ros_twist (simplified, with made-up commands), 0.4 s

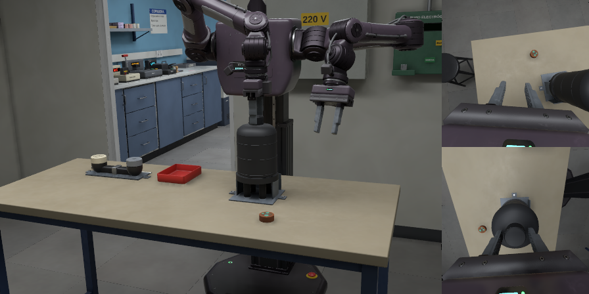R 424 120 245, 0 0 -100, -100 -4 0, 55. L 472 338 232, 39 -10 -91, -24 -97 0, 40. Base. Camera 1794 585 501, -90 -38 -23, -38 92 -3

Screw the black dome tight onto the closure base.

right_twist: {linear: {x: 0.000, y: 0.001, z: -0.001}, angular: {x: 0.02, y: 0.01, z: 1.92}}
right_gripper: {position: 0.055}
left_twist: {linear: {x: 0.000, y: 0.000, z: 0.000}, angular: {x: 0.00, y: 0.00, z: 0.00}}
left_gripper: {position: 0.040}
cmd_vel: {linear: {x: 0.000, y: 0.000}, angular: {z: 0.000}}
